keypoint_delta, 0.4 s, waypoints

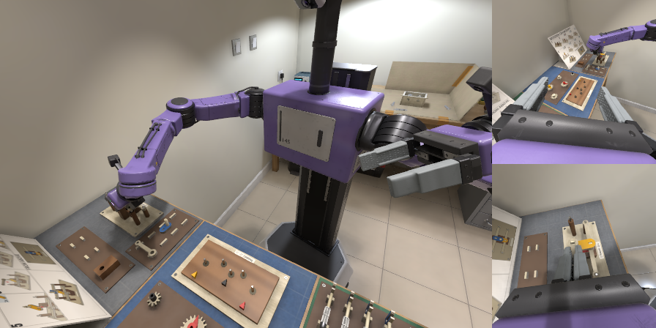R -410 445 484, -64 66 39, 52 0 85, 8. L 191 211 266, -95 32 0, 10 29 95, 94. Base. Camera 537, -4 57 82, 100 7 0

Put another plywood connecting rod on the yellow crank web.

R500508500504499506496499493 L499499499 B500500500
